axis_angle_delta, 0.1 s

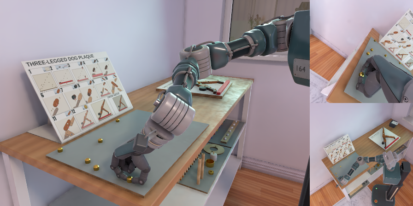R 636 38 4, 0 0 -100, 73 -68 0, 5, tips 17 32 106, 18 59 107, 7 44 73, -10 41 65, -21 39 59. Base. Camera 702 527 368, -25 -92 -31, -97 26 0

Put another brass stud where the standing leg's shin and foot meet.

position: 0.0 0.0 0.0; rotation: -0.19 -0.86 -0.48 0.1; gripper: 0.0; thumb: 0.1 0.4 -0.1; index: 0.1 -0.4 -0.1; middle: 0.0 0.0 -0.2; ring: 0.0 0.0 -0.2; little: 0.1 0.0 -0.3
base: 0.0 0.0 0.0
